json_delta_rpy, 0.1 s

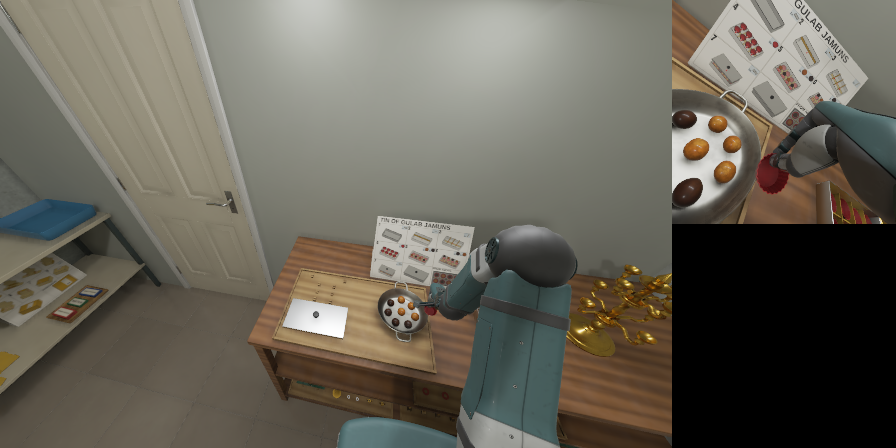R 569 -60 118, 10 -1 -100, 98 -16 10, 0, tips 15 39 124, 17 51 125, 7 44 67. Base. Camera 24 191 890, 76 16 -63, 21 -98 0

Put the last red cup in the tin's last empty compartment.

{"arm": {"position": {"x": -1.6, "y": -29.1, "z": 0.0}, "rotation": {"roll": -0.1, "pitch": -0.7, "yaw": -3.2}}}
